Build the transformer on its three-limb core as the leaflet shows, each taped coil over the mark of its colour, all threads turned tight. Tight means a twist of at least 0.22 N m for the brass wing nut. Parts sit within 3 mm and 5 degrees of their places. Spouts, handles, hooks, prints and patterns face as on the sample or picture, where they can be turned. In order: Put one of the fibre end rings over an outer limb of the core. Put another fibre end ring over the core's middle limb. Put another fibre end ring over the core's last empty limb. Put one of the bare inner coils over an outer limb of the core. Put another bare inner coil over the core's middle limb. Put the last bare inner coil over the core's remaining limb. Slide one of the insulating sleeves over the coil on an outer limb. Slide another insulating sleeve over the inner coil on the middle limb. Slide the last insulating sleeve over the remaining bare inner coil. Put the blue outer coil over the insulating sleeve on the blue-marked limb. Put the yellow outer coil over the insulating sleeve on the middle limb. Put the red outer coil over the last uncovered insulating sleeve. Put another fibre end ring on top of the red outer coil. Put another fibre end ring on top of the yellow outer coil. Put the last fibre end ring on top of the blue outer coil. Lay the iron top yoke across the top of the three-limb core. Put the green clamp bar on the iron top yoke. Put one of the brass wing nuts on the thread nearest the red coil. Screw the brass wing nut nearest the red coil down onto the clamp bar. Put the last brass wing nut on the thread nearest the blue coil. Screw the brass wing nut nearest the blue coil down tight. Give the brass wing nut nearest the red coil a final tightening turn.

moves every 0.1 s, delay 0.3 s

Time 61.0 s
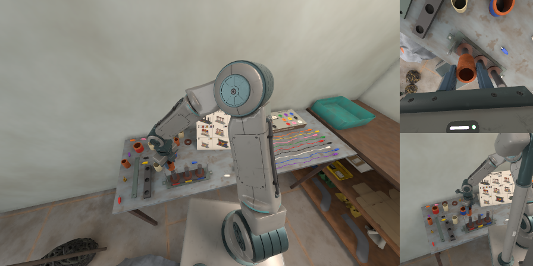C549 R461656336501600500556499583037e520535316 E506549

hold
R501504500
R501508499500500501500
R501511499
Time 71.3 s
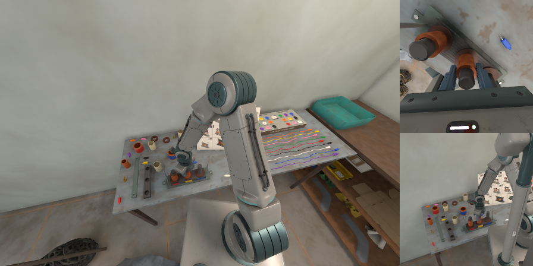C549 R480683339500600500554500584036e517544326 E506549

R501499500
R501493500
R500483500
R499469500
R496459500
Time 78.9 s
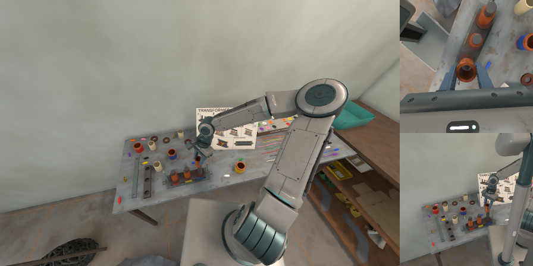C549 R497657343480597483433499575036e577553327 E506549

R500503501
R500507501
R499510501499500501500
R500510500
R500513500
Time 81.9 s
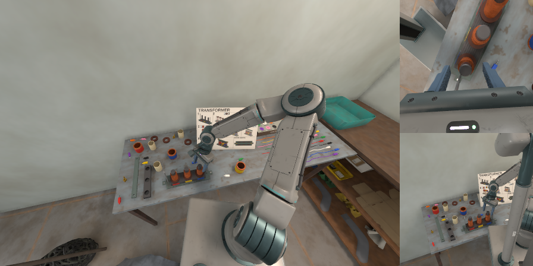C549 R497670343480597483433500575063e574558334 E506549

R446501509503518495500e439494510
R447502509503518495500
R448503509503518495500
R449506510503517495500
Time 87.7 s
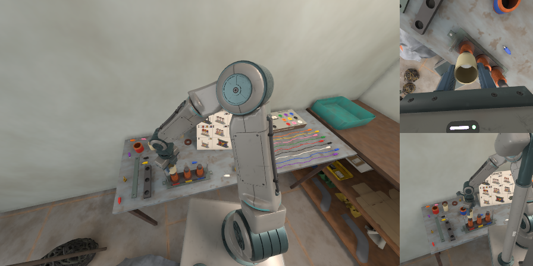C549 R462658335500600500554500584042e522537318 E506549

R499518500
R500513500
R501509500
R501507500e499505506
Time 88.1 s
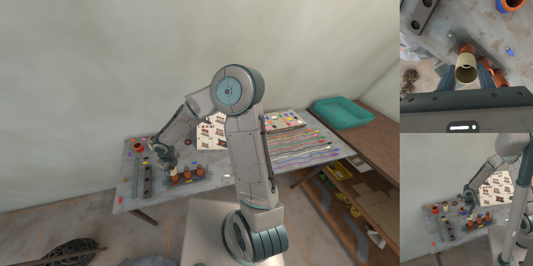C549 R462665335500600500554500584042e519539321 E506549

R500505500
hold
hold
R500499500
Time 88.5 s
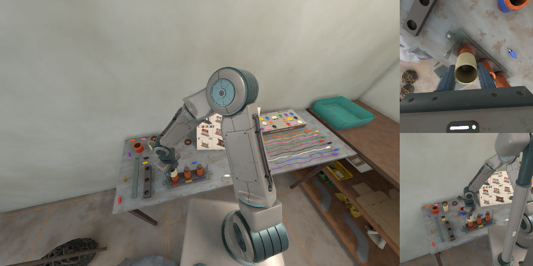C549 R462669335500600500554500584042e517542323 E506549

hold
hold
R500505500
R500511500
R500520500
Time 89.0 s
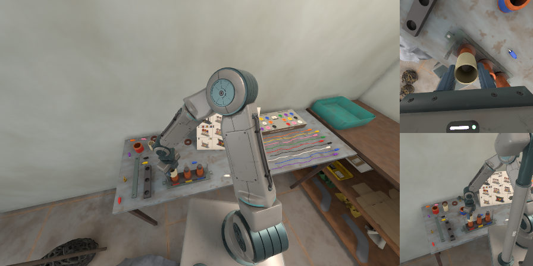C549 R462669335500600500554500584042e517542324 E506549

R500526500
R500526500
R500523500
R501516500
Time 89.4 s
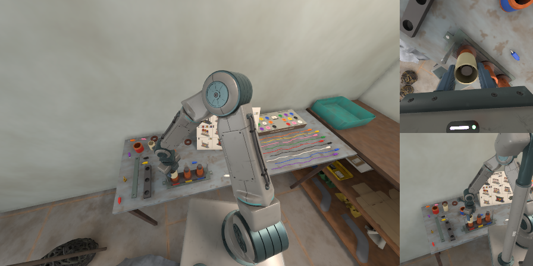C549 R462674335500600500554500584042e515544325 E506549

R501511500
R500506500
hold
hold
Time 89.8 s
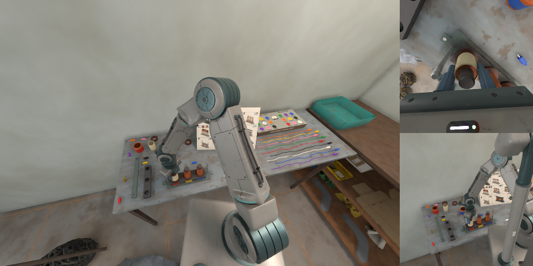C549 R462683335500600500554500584042e509549328 E506549

R500500500500500500521
hold
hold
hold
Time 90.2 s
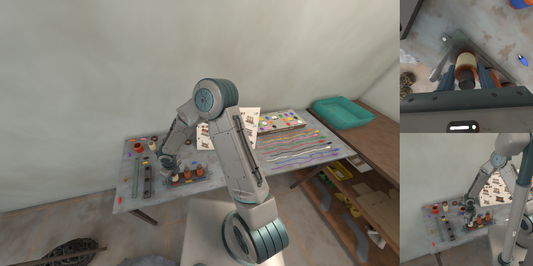C549 R462684335500600500554500584043e508550329 E506549

R500499500
R500492500
R500483500
R501468500
R501456501
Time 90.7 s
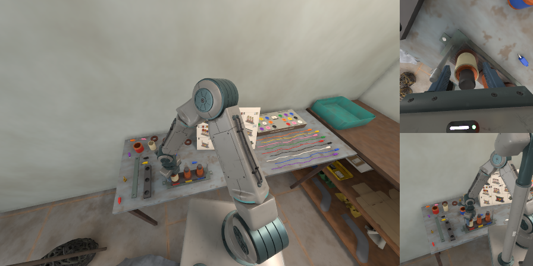C549 R462683335500600500554500584063e508550329 E506549

R501448508500502500500
R500451517500504500500
R500472534500509501500e519496501
R500496550501513501500e509512517
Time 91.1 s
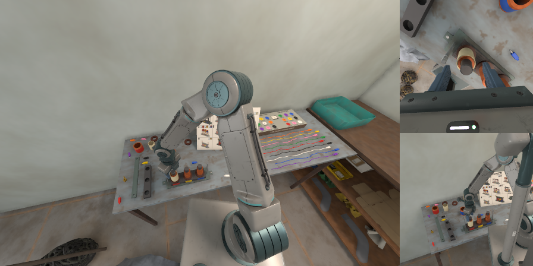C549 R462670335500600500554500584063e515544325 E506549

R500513560501515501500
R499516560501515501500
R500517559502515502500
R501517559502515502500
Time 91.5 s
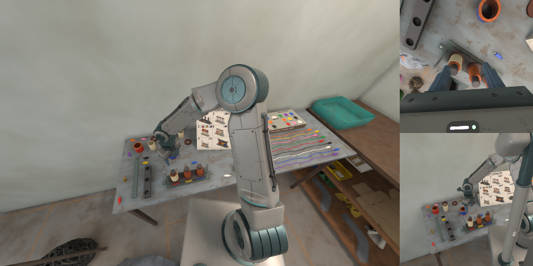C549 R462661350499600501565500576063e522541324 E506549

R500517559502515501500
R499517559502515501500
R499517559502515501500
R501517559502515501500e494537524
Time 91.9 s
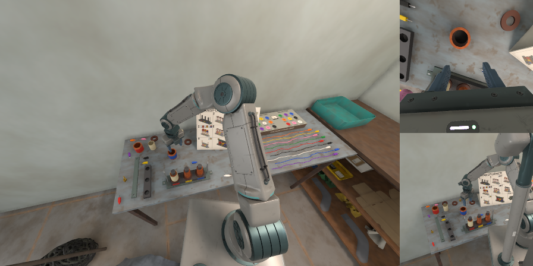C549 R462667374497600503579500561063e521551334 E506549

R501517559502515501500e493540523
R500517559502515501500e491542520
R499516556503514501500e488543517
R499515551503513501500
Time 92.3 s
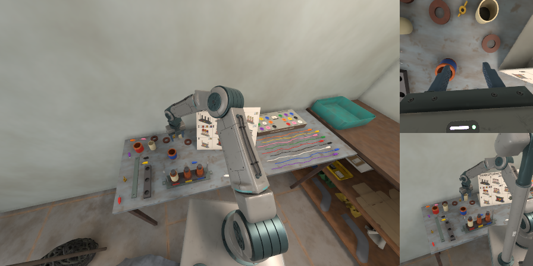C549 R462674397498600505590500544063e518565344 E506549

R500511538502510501500
R500507525501507500500
R500503512501503500500
hold
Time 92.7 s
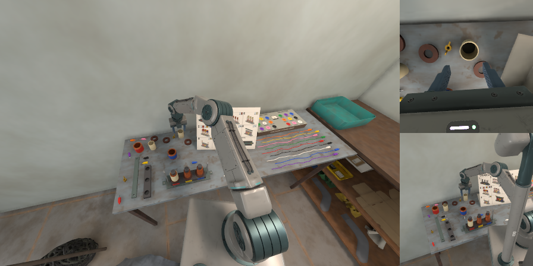C549 R462681419498600508597500526063e514582351 E506549

hold
hold
hold
R500505500
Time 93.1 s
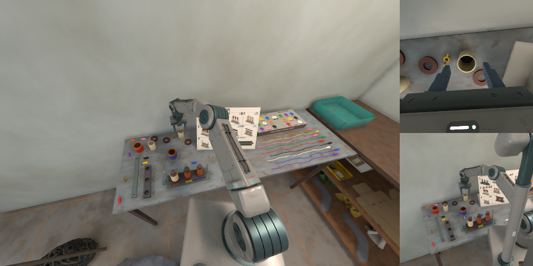C549 R462682423498600509598500522063e512589353 E506549

R500512500
R499521500
R499525501
R500523501
R500516501
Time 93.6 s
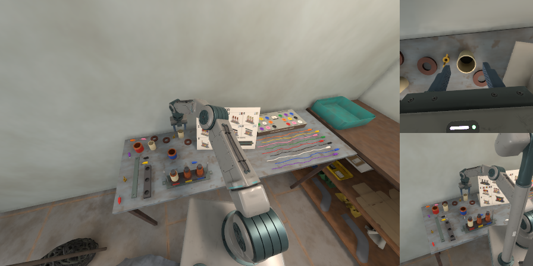C549 R462684423498600509598500522063e512590353 E506549

R500508499
hold
R500500500
hold
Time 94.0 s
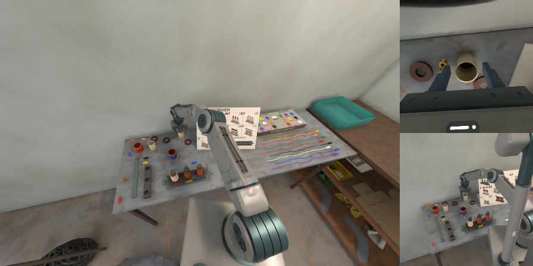C549 R462693424498600509598500522063e510596354 E506549

R500500500
R500500500500500500476
hold
hold
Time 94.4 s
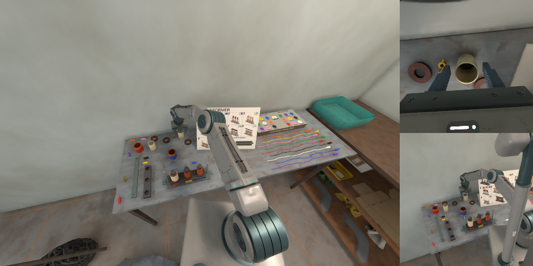C549 R462693424498600509598500522063e510596354 E506549

R500500499500500500494
R500496499
R500489499
R501477495
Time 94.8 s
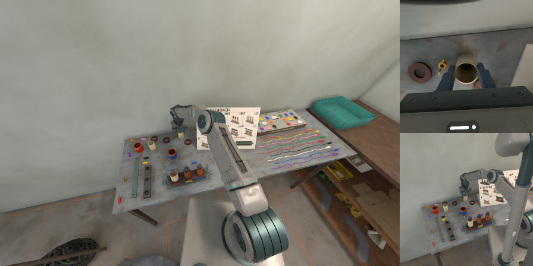C549 R462693424498600509598500522042e510596354 E506549

R503467487
R506464474
R510469459
R512476448e519444480
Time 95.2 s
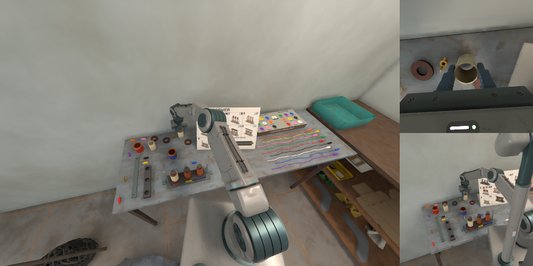C549 R462689423498600509598500522042e511593353 E506549

R513480444
R513481444
R512481444
R512481444
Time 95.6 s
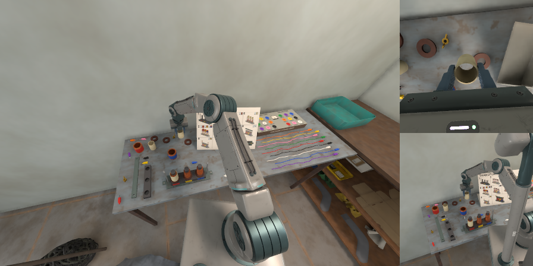C549 R465677409498600510598500522042e517571347 E506549

R512481444
R512481445
R511481445
R511482445
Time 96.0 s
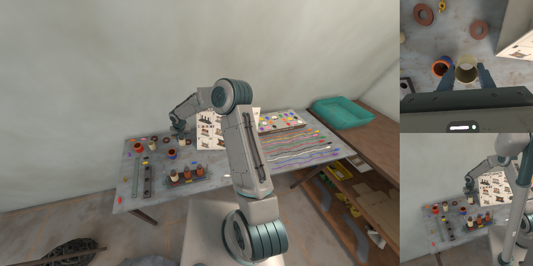C549 R470669386498600510598500522042e521553336 E506549

R512483444e509471464
R512486445
R511491448
R509496457
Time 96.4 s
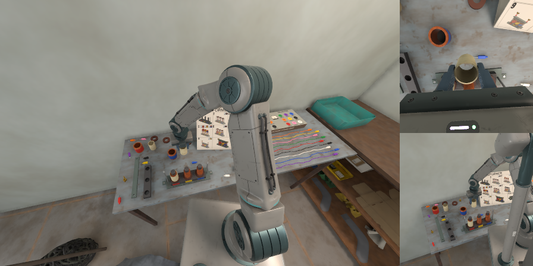C549 R475662364498600510598500521042e523539321 E506549

R506500469
R504501483
R502501493
hold
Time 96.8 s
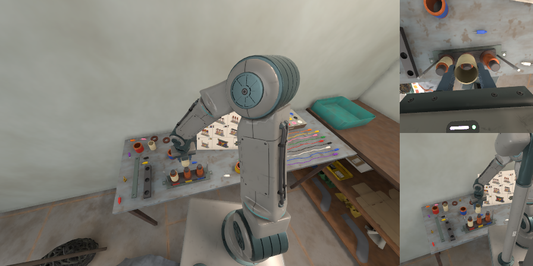C549 R479658344498600509598500521042e525530308 E506549

hold
R499505500
R499510500
R499516501
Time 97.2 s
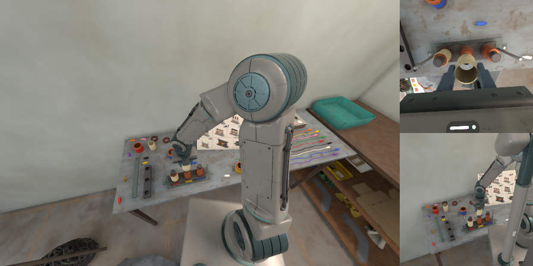C549 R480658339498600509598500521042e525529305 E506549

R500518501
R500517501501500500500
R500513500
R500509500
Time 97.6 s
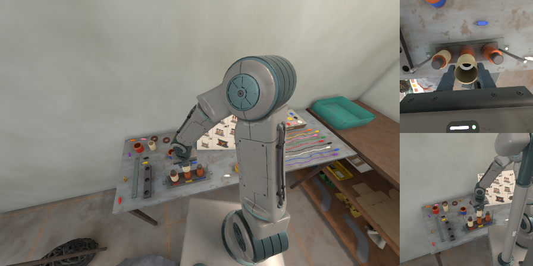C549 R480663339498600509598500522042e523530308 E506549

R501507500
hold
hold
R500500500
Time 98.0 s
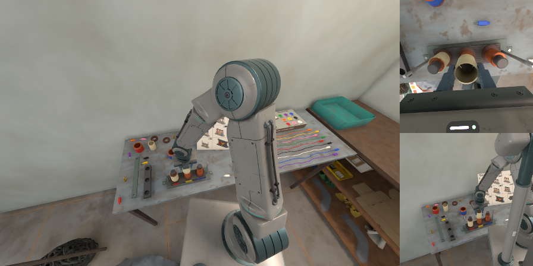C549 R480668340498600510598500521042e519533311 E506549

hold
R500500500
R500502500
R500507500
R500515500
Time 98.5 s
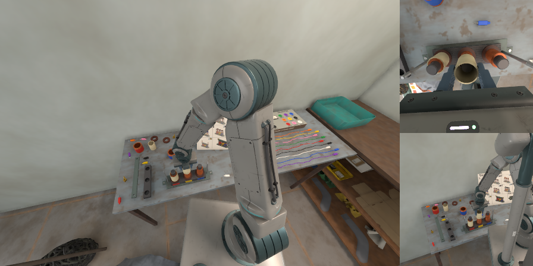C549 R480669340498600510598500521042e518533311 E506549

R500523500
R501527499
R500525499
R500520500
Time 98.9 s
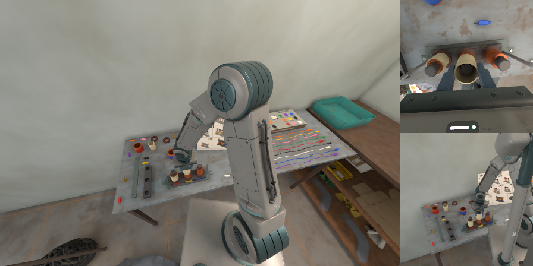C549 R480671340498600510598500521042e516535313 E506549

R500514500
R500509500500500501500
hold
hold
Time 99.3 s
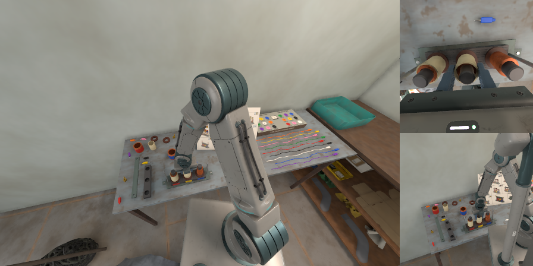C549 R480681339498600510598499521042e507540316 E506549

R500501500500500500521
hold
hold
hold
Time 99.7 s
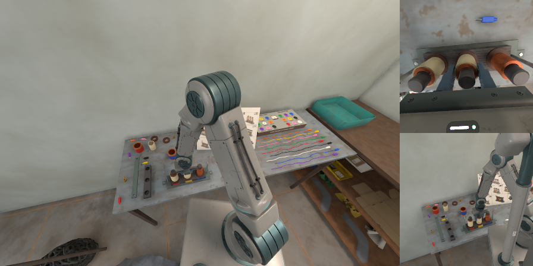C549 R480683339498599510598500521042e505541317 E506549

R501498500
R501492500
R500484500
R500471500
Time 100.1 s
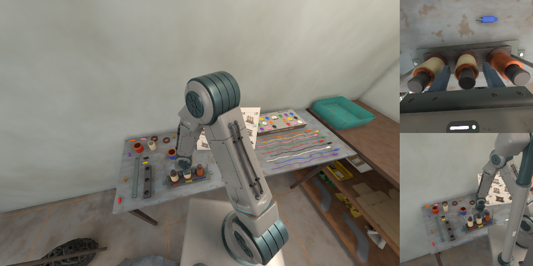C549 R480684339498599510598500521063e505542317 E506549

R498462502500499500500
R489461510500496500500
R477468519500492500500e521496502
R465485529501489500500e505510517
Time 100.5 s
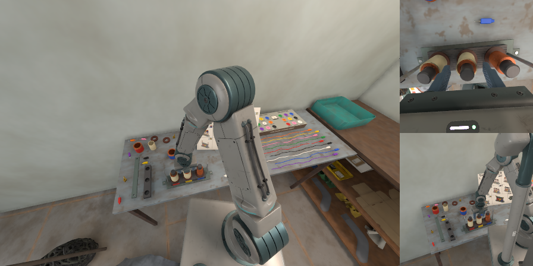C549 R480675339498599510598500521063e511538315 E506549

R460501534501487500500
R457511536501486500500
R456513537501485501500
R457513536502485501500
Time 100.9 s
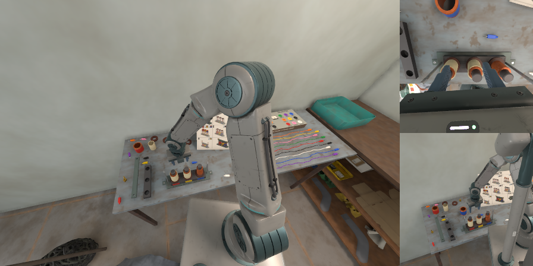C549 R470665348497599510595500533063e519535315 E506549

R458512536502486501500
R457512536502486501500
R456512537501486501500
R457512537501485501500
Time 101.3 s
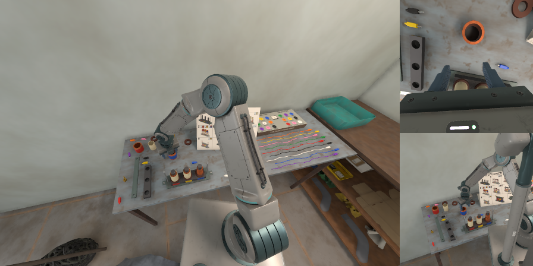C549 R453670362494599511586500551063e513547328 E506549

R457512536502485502500
R457512536502486502500
R456512535502486502500e478551516
R459511534501487501500
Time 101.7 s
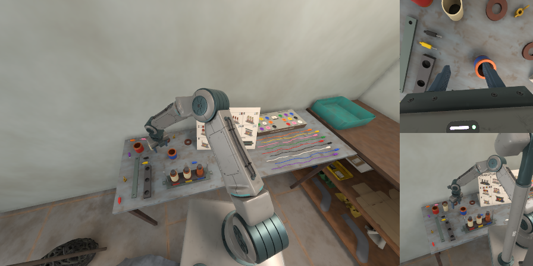C549 R436675377491599510574500567063e506563339 E506549

R464510530501488501500
R473507522501491501500
R482505514501494501500
R492502507501497501500
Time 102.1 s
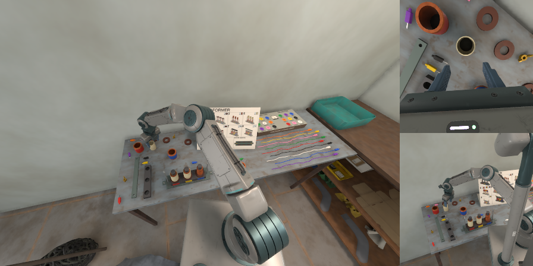C549 R419680391488599509560500580063e497583345 E506549

hold
R500499500
hold
hold
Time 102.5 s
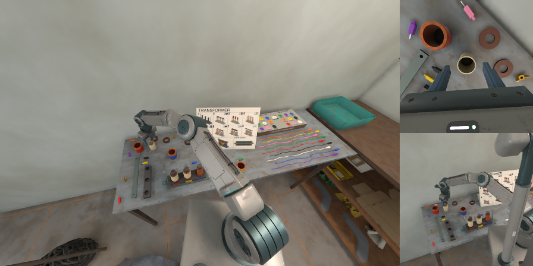C549 R413682396486599509554500584063e490595345 E506549

hold
R500505500
R500512500
R500521500
R500525500
